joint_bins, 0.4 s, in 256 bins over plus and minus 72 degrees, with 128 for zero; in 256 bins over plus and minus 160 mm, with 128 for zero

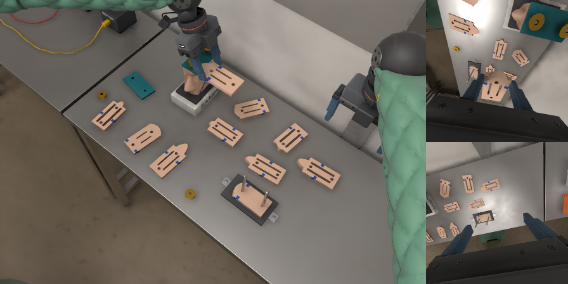R joints 134 40 -117 82 -59 98 -144, 825 -303 1231, 0 0 -100, 0 -100 0, 110. L joints 126 34 -114 90 133 -71 139, 824 81 1130, 1 -37 -93, 100 3 0, 55. Torso joints 520. Camera 331 -326 1879, 38 30 -87, 64 -77 2

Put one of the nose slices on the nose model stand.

128 128 128 128 128 128 128 255 126 114 130 129 128 137 139 105 128
